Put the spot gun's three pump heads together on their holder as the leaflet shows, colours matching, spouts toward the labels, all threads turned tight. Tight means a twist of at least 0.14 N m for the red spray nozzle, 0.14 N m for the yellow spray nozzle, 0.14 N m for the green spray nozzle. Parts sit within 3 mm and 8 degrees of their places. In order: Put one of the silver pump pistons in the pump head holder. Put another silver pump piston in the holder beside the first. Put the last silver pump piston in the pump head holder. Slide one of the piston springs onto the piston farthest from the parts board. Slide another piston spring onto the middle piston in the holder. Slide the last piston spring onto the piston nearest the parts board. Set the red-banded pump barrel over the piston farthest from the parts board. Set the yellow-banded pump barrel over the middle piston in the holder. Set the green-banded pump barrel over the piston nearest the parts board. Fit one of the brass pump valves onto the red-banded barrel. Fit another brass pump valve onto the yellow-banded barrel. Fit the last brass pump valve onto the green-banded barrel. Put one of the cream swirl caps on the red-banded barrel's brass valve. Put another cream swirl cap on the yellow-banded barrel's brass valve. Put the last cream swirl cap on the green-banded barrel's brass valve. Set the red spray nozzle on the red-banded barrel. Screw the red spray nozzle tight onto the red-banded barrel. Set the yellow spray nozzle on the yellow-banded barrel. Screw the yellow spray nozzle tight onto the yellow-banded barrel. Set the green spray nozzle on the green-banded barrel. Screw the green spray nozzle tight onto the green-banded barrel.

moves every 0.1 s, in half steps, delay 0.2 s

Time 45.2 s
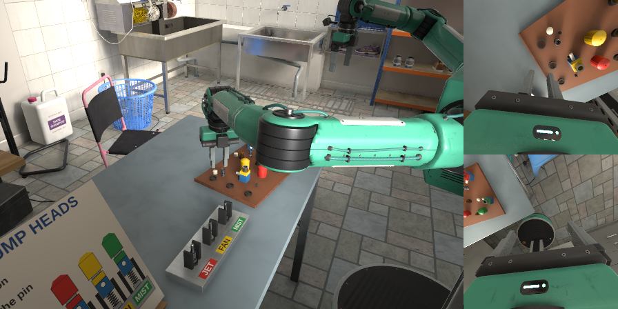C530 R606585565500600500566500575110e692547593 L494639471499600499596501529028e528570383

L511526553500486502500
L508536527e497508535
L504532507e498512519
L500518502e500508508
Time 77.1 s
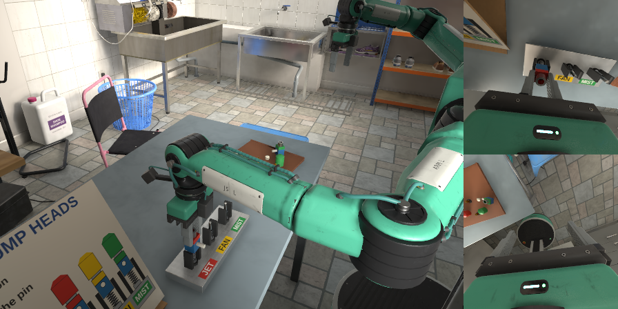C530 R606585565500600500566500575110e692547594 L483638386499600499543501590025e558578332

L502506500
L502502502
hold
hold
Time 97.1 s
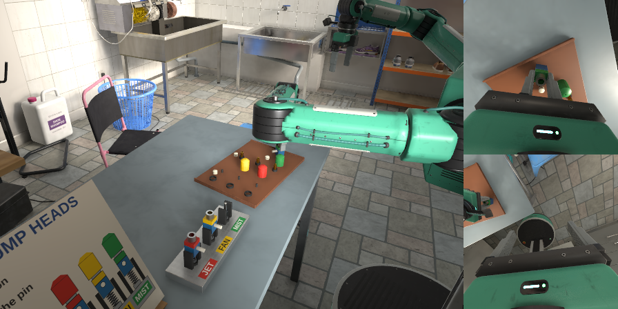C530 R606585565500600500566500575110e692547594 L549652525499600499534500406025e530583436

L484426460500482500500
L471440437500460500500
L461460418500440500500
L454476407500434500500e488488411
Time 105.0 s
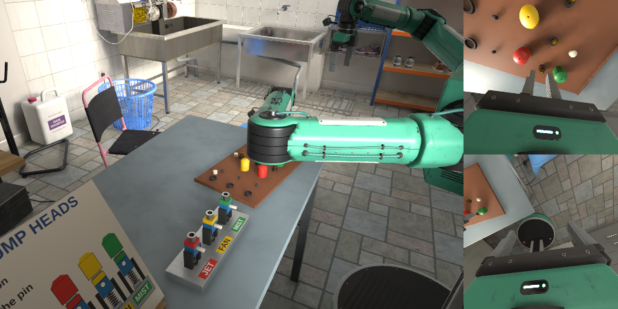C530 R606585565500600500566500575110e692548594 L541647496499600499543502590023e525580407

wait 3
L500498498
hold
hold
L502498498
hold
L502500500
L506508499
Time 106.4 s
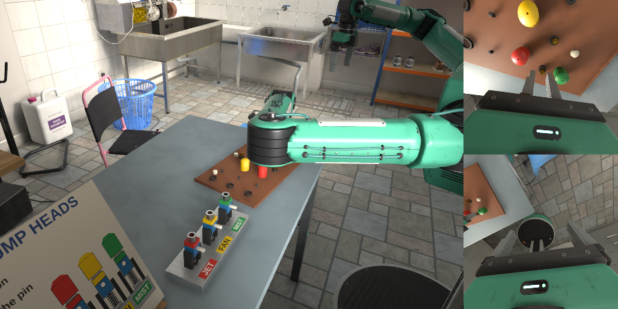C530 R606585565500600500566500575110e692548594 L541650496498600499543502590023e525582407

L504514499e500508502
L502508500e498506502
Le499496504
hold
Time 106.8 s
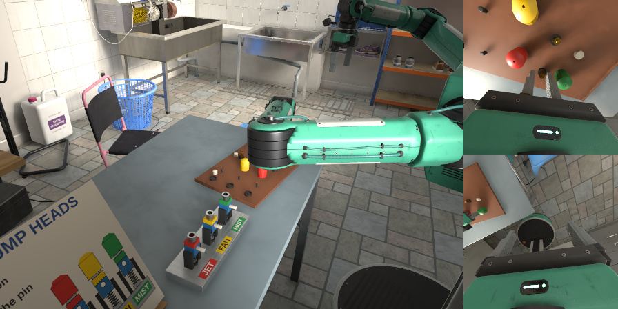C530 R606585565500600500566500575110e692547594 L542655496499600499543501590023e525584407

L502494500502500500485
L504500497
L502498498500500500500
hold
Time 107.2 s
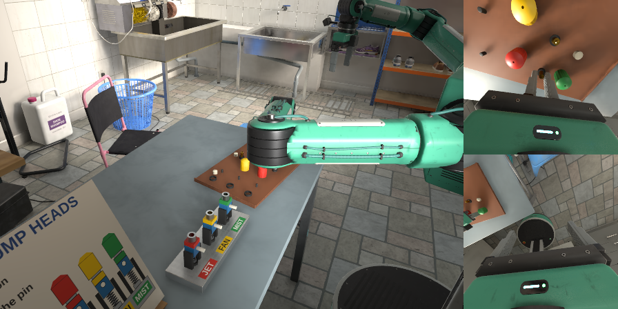C530 R606585565500600500566500575110e692547594 L542655496499600500543501590010e525583407

hold
hold
L502484498
L499466494
L492444481
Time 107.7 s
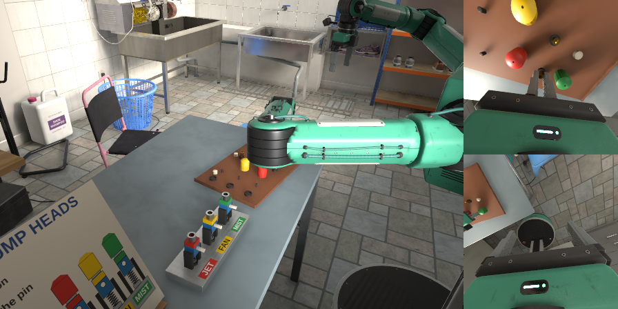C530 R606585565500600500566500575110e692548594 L542655496499600500543501590010e525583407

L480432461
L467444437
L457462421
L454474414e513488416
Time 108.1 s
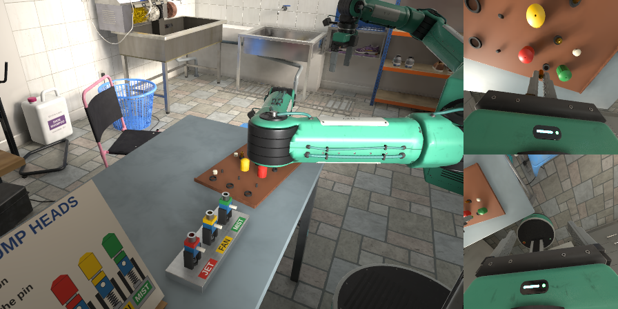C530 R606585565500600500566500575110e692547594 L540644492499600500543501590010e525579401

L454478414e517488417
L454478414e522490418
L455478413
L454474414
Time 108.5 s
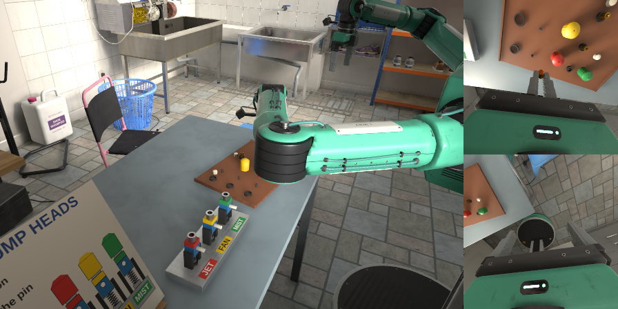C530 R606585565500600500566500575110e692547594 L528637471499600500543501590010e530575377

L454476414
L454478416
L454476414
L454474414
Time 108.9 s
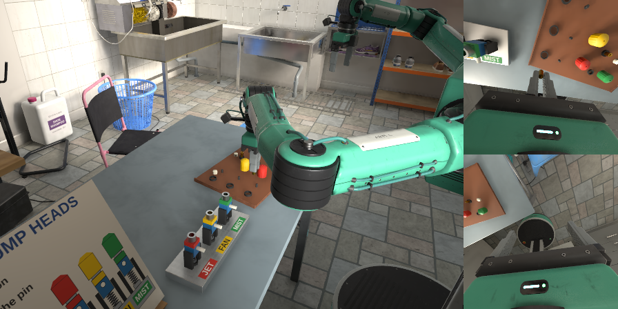C530 R606585565500600500566500575110e692547594 L519633454499600500543501590010e535575363

L454476414500500502500
L454476416
L456476415
L454476414
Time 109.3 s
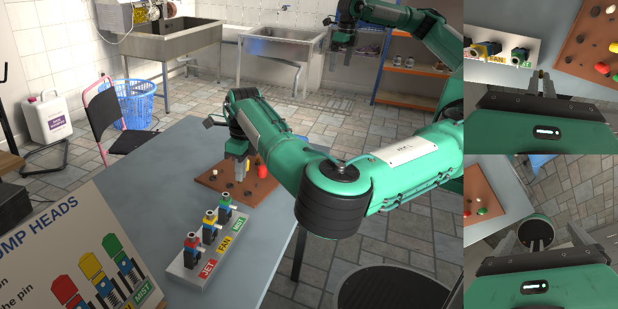C530 R606585565500600500566500575110e692547594 L507627432499600500543501590010e545576346

L454476416
L456476415
L454474414
L454476414
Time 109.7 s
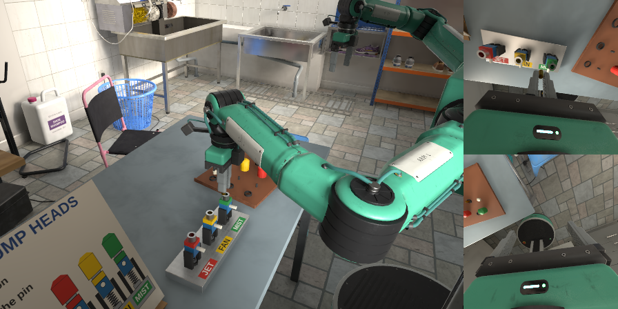C530 R606585565500600500566500575110e692547594 L498623415499600500542501591010e551577340

L454478416
L460494425
L467512437
L480528461
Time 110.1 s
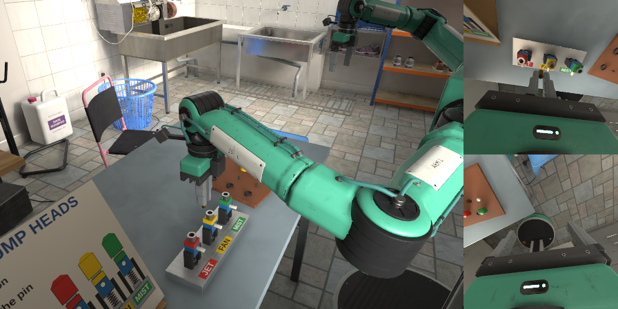C530 R606585565500600500566500575110e692547594 L487618395499600499542501591010e555577335

L494536483
L501530496500500502500
L502518500
L502506502
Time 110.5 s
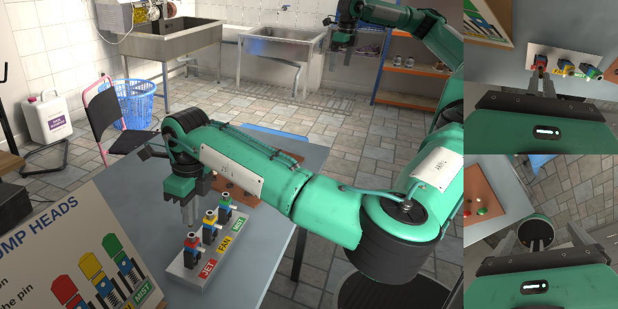C530 R606585565500600500566500575110e692548594 L482624386499600499542501591010e557578333

L502500502
hold
hold
hold
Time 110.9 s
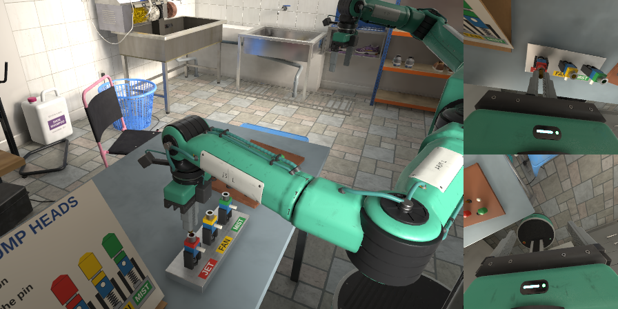C530 R606585565500600500566500575110e692548594 L482627386499600499542501591010e557578332

hold
L504498501
L505498503
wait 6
L505500497
L507506496
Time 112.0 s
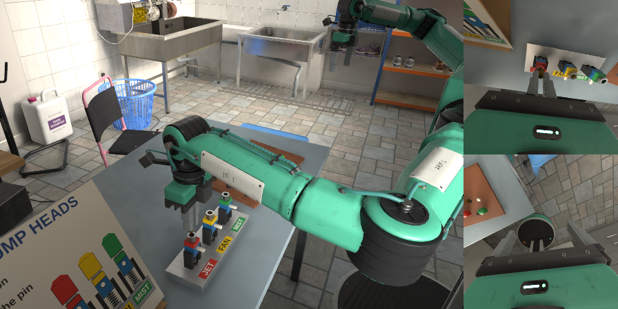C530 R606585565500600500566500575110e692548594 L482627386499600499542501591010e557578332

L505508497
L504508499
L504510499
L502512500
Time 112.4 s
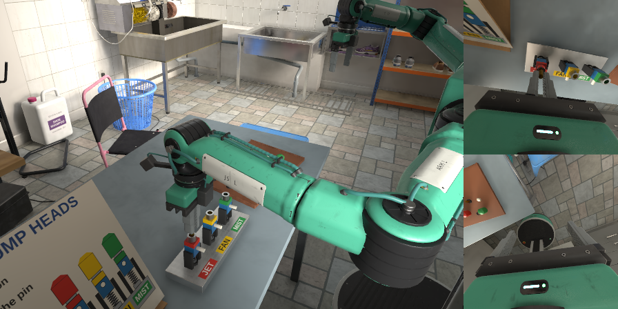C530 R606585565500600500566500575110e692548594 L483629386499600499543501590010e558578332

L502512500
L502510502
hold
hold
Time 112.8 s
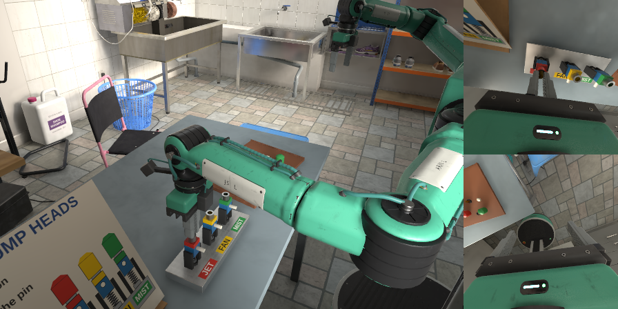C530 R606585565500600500566500575110e692548594 L483632386499600499543501590010e558578332

hold
L502500500500500500511
hold
hold
hold
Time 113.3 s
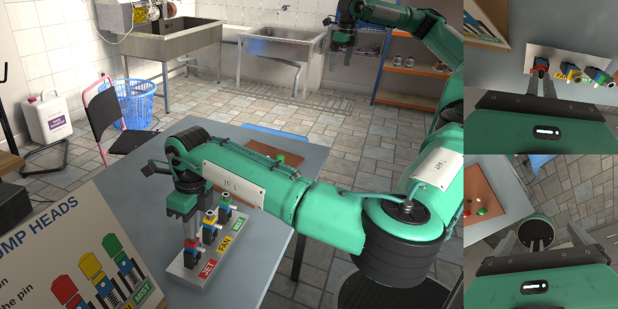C530 R606585565500600500566500575110e692548594 L483633386499600499543501590020e558578332

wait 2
L504482499
L505464503
L510442516
L516432536
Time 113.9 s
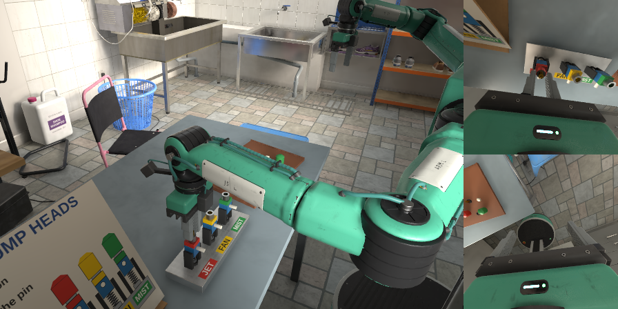C530 R606585565500600500566500575110e692548594 L483632386499600499543501590021e558578332

L526456564
L534488587498500500503
L538508594
L540514594
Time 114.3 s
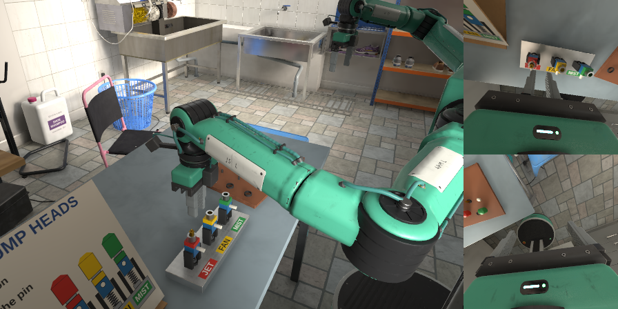C530 R606585565500600500566500575110e692548594 L486620394499600499542501591021e556577334

L540514594502500498500
L540514594
L540514594e461498549
L540514596e458498554
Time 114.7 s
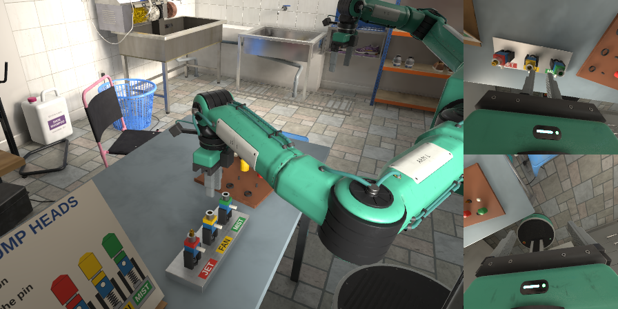C530 R606585565500600500566499575110e692547594 L494623415499600499542502591024e549578342

L540514596e457502560
L538514594e458506566
L538512594e459502568
L540514594
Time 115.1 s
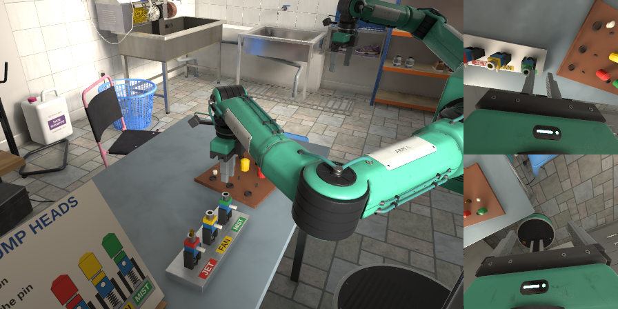C530 R606585565500600500566499575110e692547594 L502627437499600499542501591024e540578353

L540514594
L540514594500500500500
L538514594
L538514594e474504591
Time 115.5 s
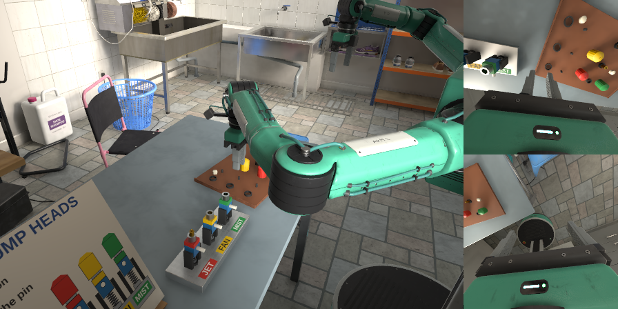C530 R606585565500600500566500575110e692547594 L511631461499600499542501591024e531579373

L538514594e479502588
L540512594e483504595
L540514594
L537516590
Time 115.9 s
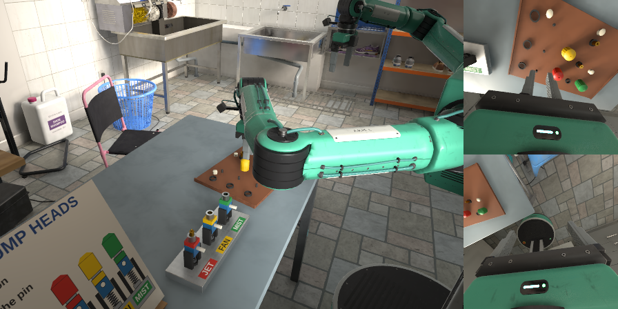C530 R606585565500600500566500575110e692548594 L517634479499600499542501591024e527580388

L534518583
L529524572
L520532549
L511538522
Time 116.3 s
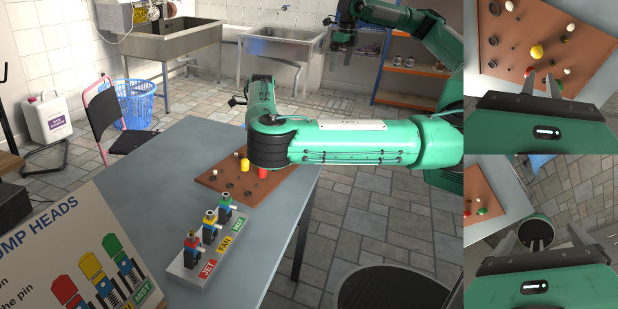C530 R606585565500600500566500575110e692548594 L525638500499600499542501591024e525582408

L503530505
L502518500
L502508498
hold
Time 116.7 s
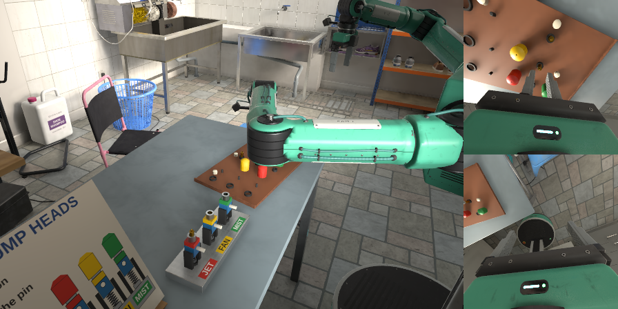C530 R606585565500600500566500575110e692548594 L528646507499600499542501591024e526586415

L502498500
hold
hold
hold
L499498496
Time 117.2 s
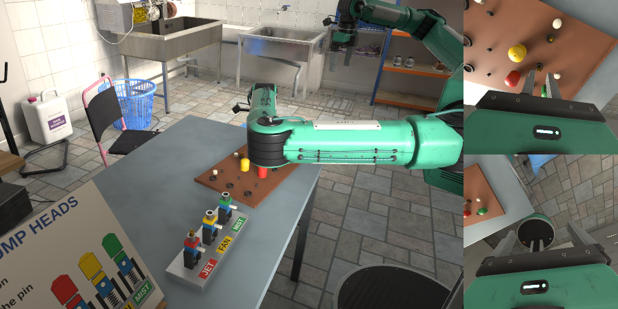C530 R606585565500600500566500575110e692548594 L528647507498600500543501590024e526587415

hold
hold
hold
L502508498
L501518496e501502506
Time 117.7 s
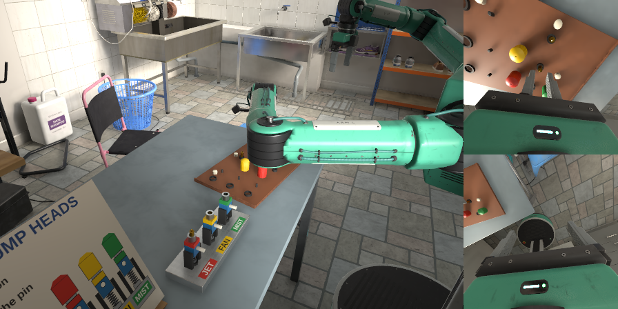C530 R606585565500600500566500575110e692548594 L528647506498600500543501591024e526587415

L501526496
L501530496
L501524496
L500512500
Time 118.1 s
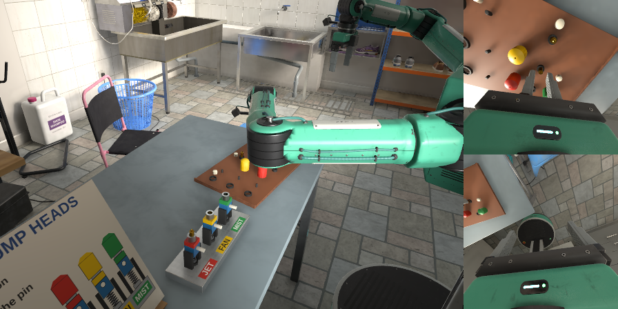C530 R606585565500600500566500575110e692547594 L527651506498600500543501590024e526587414

L502504500
hold
hold
L502498500500500500484
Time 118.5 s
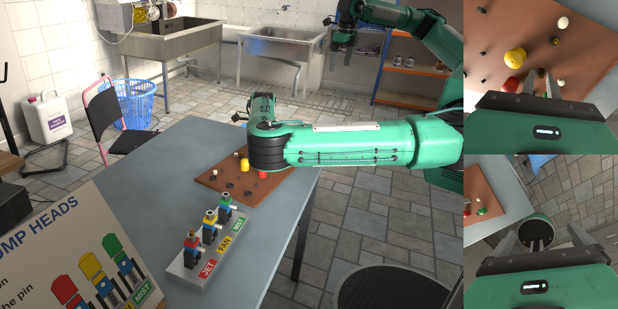C530 R606585565500600500566500575110e692547594 L527655506498600500543501590024e526589414

hold
hold
hold
hold
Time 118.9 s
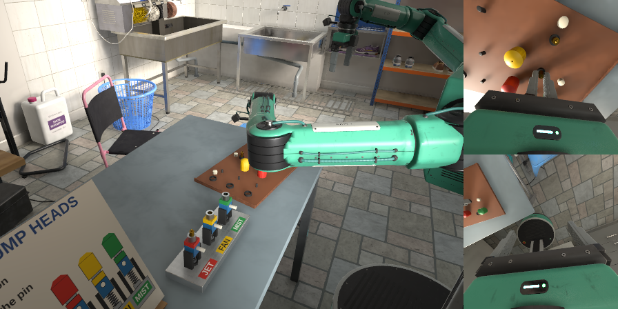C530 R606585565500600500566500575110e692547594 L528655506498600500543501590010e526589414

hold
L500482498
L499466494
L492450471
L482444444
L474454424
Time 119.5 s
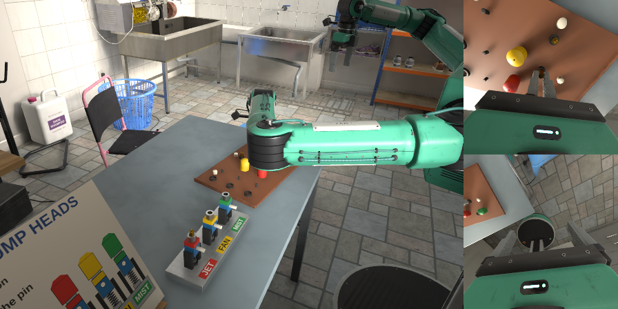C530 R606585565500600500566500575110e692547594 L527651506498600500543501590010e526588414

L469468410e502478420
L468474406
L468474406
L469472408
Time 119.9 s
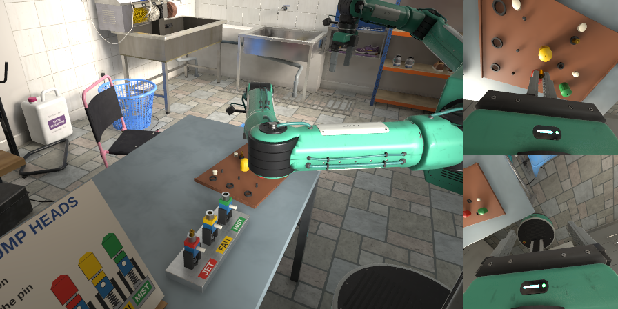C530 R606585565500600500566500575110e692547594 L522642490498600500542501591010e526583398

L468472406
L468474406
L469474408
L468472406
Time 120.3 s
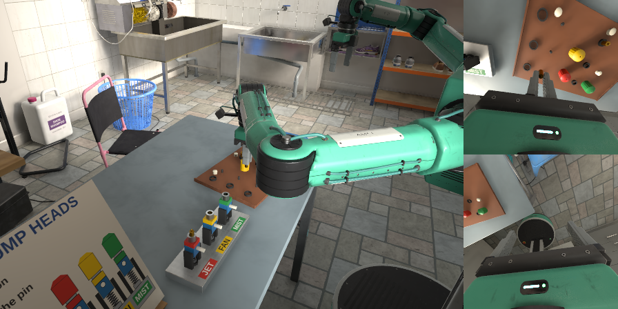C530 R606585565500600500566500575110e692547594 L515636469498600500543501590010e529581378

L468472406e529486433
L469472408
L469472408
L468474406
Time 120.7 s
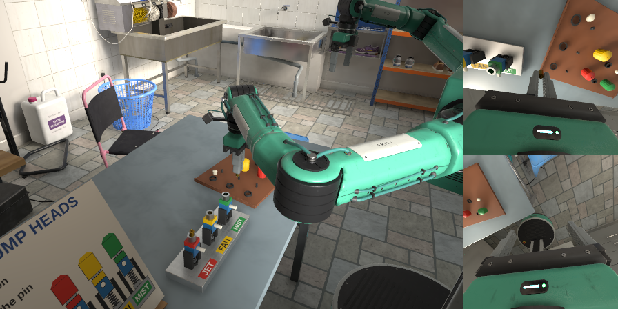C530 R606585565500600500566500575110e692547594 L507631448499600499542501591010e536579361

L466472407
L469472408
L469474408
L470478414500500502500
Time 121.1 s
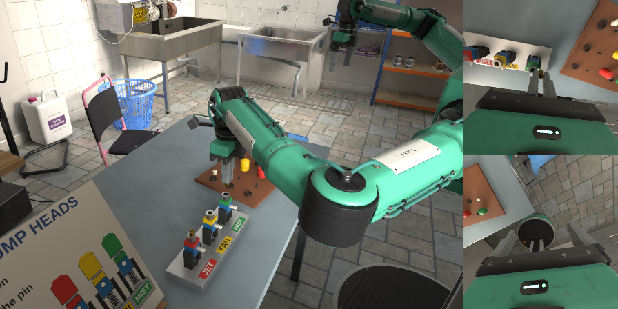C530 R606585565500600500566500575110e692547594 L500625427499600499542501591010e545578347

L476488425
L486510450
L493528475
L498528490
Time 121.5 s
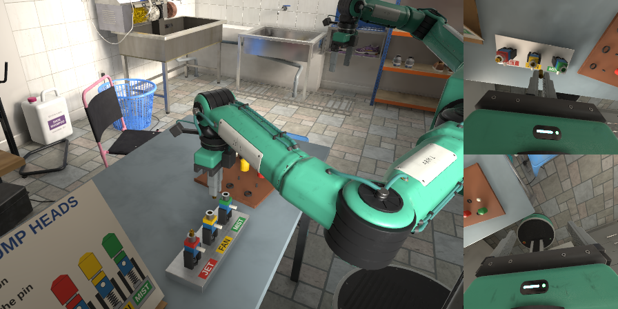C530 R606585565500600500566500575110e692547594 L493621408499600500542501591010e552577338

L502518498
L502508500
hold
hold
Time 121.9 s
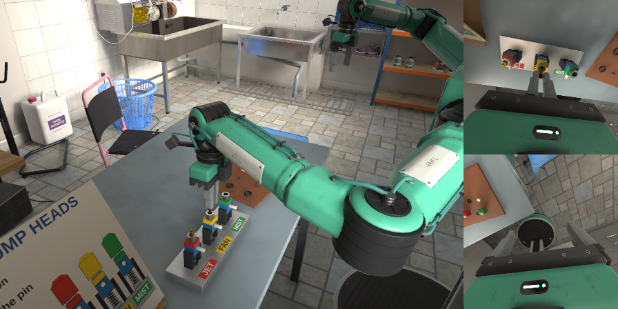C530 R606585565500600500566500575110e692547594 L492627405499600499543501591010e554578336

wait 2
L504496501
L505496503
hold
L504498501
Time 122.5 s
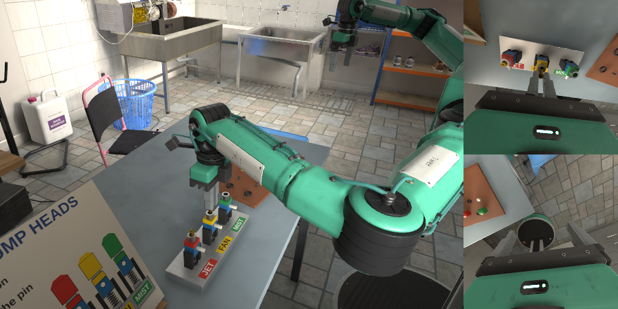C530 R606585565500600500566500575110e692547594 L492627405499600499542501591010e554578336

hold
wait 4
L500502500
L498508502
L498512502
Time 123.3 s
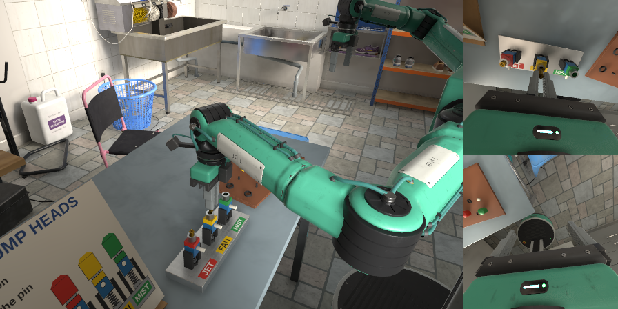C530 R606585565500600500566500575110e692547594 L492627405499600499542501591010e554578336

L502514500
L502512500
L502510502
L502506502
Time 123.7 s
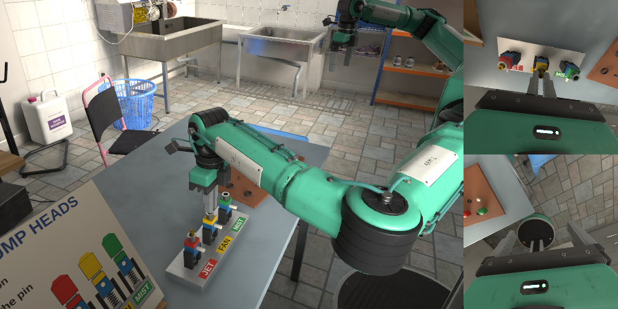C530 R606585565500600500566500575110e692547594 L492630405499600499543501591010e553578336

L504504501
hold
hold
L502500500
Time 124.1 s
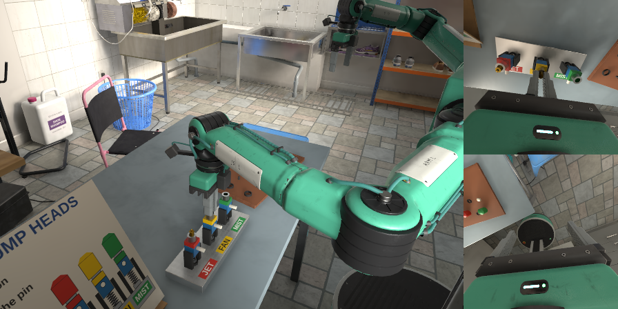C530 R606585565500600500566500575110e692547594 L492632405499600499543501590010e553578336

hold
L502500500500500500511
hold
hold
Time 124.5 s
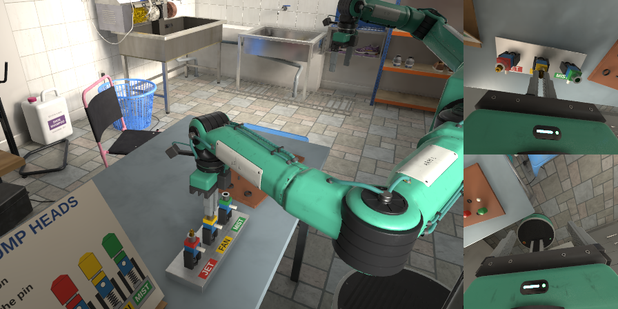C530 R606585565500600500566500575110e692547594 L492632405498600499543501591010e553578336

hold
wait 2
L502482500
L503464504
L508446519
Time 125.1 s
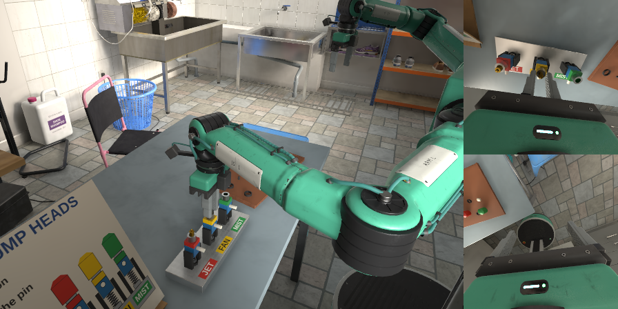C530 R606585565500600500566500575110e692547594 L492633405499600499543501590021e553578336

L512438538
L515462564
Re498502500 L520496586498500500503e458496552
L522512596e455494558
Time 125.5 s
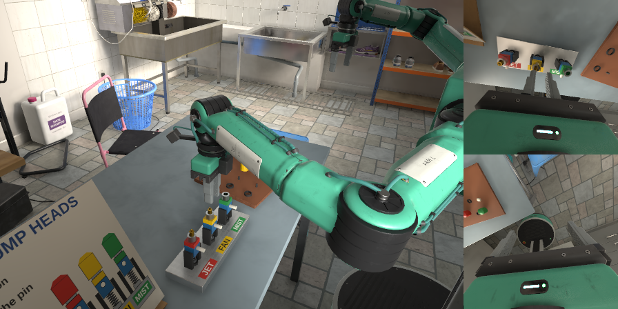C530 R606585565500600500566499575110e692547594 L493622409498600499542501591021e551578339

L522512596500500500500
L524514595
L522514598
L522516596
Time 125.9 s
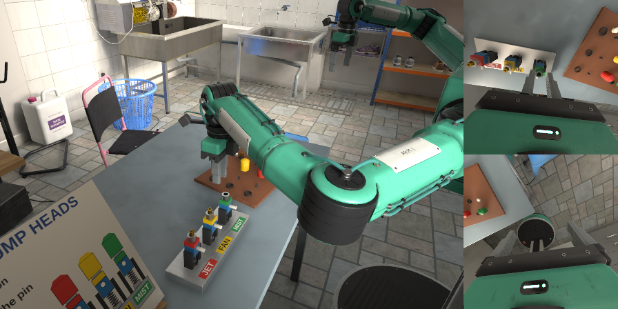C530 R606585565500600500566499575110e692547594 L496624430498600498542502591024e542577350

L522516596
L522514596e465502579
L522514596e468500582
L524514595e472500583
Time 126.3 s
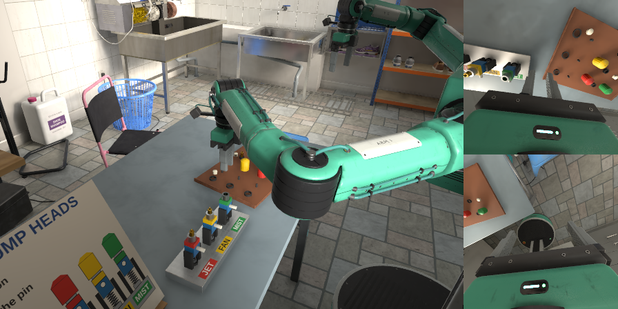C530 R606585565500600500566499575110e692547594 L500628451498600499542502591024e534579366

L524514595e476506591
L522512598e480506590
L522514596
L522514596
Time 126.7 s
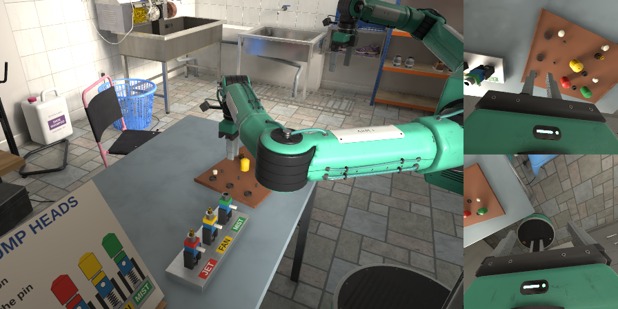C530 R606585565500600500566500575110e692547594 L505631473498600499542502591024e528579384

L522514596
L521514594
L521516594
L519520584
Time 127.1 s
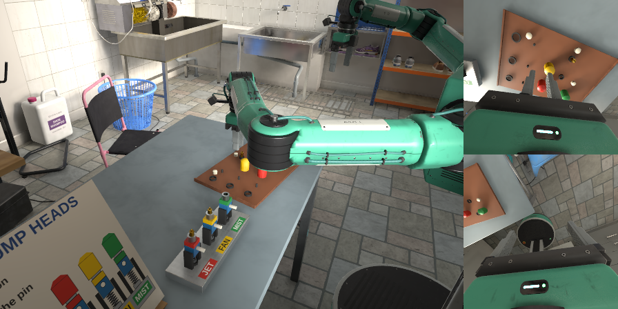C530 R606585565500600500566500575110e692548594 L509635495498600499543502590024e525581404

L517524570e510508576
L511532543
L504536518
L501530504
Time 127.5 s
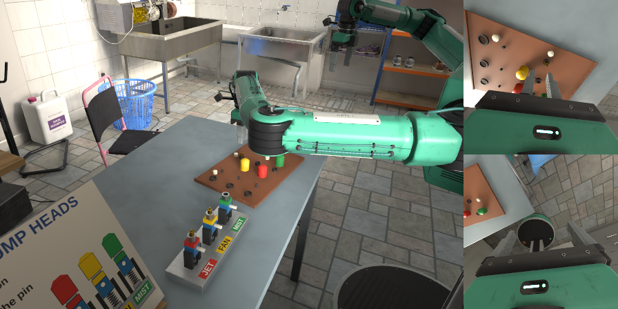C530 R606585565500600500566500575110e692548594 L513640514498600499543502590024e527583423

L502518500
hold
L502502500
hold
